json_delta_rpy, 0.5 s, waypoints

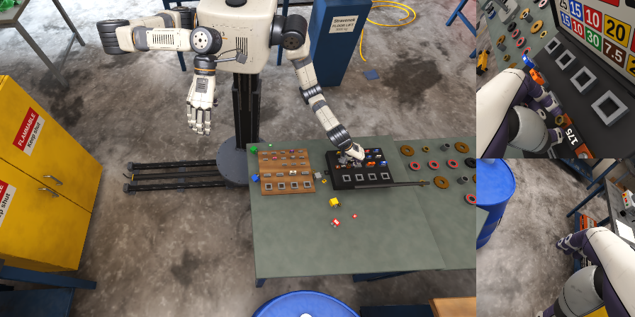R 520 18 1380, 0 0 -100, 100 0 0, 96, tips 15 -12 123, 21 106 124, 4 106 125, -13 107 122, -28 104 102. L 342 574 956, 0 0 -100, 10 -100 0, 4, tips 8 -34 124, 15 -61 126, 6 -44 74, -10 -40 66, -21 -39 60. Base. Camera 1008 240 2019, -48 -14 -86, -22 98 -4

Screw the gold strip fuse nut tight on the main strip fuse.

{"right": {"position": {"x": 1.1, "y": 0.7, "z": -0.4}}, "left": {"position": {"x": 2.5, "y": 1.0, "z": -2.0}, "rotation": {"roll": -0.2, "pitch": 0.1, "yaw": -51.0}, "grip": 0.00, "thumb": {"thumb_x": 8.2, "thumb_y": -16.4, "thumb_z": -4.3}, "index": {"index_x": 2.5, "index_y": 11.7, "index_z": -3.8}, "middle": {"middle_x": 0.0, "middle_y": 0.0, "middle_z": -2.5}, "ring": {"ring_x": 0.0, "ring_y": -0.5, "ring_z": -2.0}, "little": {"little_x": 0.5, "little_y": 0.0, "little_z": -2.0}}, "base": {"forward": 0.0, "left": -0.1, "turn_left": 0.0}}
